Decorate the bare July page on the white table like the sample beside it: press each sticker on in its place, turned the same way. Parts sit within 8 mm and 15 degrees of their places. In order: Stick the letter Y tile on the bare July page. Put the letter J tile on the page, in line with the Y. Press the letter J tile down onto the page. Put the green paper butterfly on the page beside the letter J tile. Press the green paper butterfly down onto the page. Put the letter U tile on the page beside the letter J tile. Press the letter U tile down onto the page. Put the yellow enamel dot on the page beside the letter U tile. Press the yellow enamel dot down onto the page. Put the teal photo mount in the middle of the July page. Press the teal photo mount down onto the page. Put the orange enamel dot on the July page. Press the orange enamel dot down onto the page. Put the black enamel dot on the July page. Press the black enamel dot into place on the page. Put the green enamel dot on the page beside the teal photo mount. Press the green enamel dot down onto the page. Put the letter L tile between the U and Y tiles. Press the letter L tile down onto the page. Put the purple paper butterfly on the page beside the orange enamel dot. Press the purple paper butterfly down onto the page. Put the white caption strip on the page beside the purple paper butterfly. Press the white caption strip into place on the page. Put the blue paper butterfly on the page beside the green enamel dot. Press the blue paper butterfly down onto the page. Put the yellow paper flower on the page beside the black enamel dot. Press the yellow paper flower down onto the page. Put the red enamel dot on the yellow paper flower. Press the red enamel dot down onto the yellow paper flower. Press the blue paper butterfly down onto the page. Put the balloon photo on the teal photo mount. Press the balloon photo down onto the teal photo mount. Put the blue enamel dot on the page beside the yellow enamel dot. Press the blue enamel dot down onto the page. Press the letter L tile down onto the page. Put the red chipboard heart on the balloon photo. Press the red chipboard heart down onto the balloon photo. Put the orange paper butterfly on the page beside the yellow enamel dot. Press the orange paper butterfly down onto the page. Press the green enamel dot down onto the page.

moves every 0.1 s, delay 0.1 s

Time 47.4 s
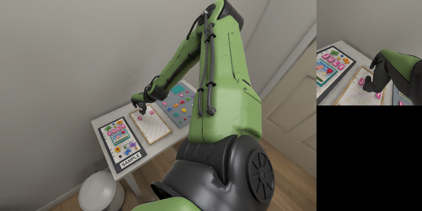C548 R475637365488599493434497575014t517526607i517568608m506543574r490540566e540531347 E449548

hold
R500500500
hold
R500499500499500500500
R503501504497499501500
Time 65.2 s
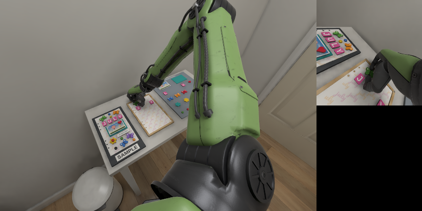C548 R473634373498600494416502555012t517528607i518566607m506543574r490540566e535527347 E449548

hold
R500500500
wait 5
R501500499
hold
hold
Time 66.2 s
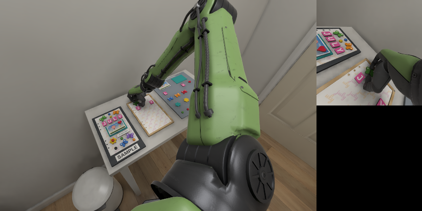C548 R473634373498600494416502555012t517528607i518566607m506543574r490540566e535527347 E449548

R500499500500500500500
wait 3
R500500499
hold
hold
R499499500
R498499501
R498497501
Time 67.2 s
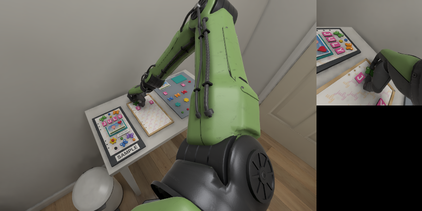C548 R473634373498600494416502555012t517528607i518567607m506543574r490540566e535527347 E449548

R499496501501499501500
R500495500502499502500
R500494500503499502500
R500494500502498503500
R500494499500498503500
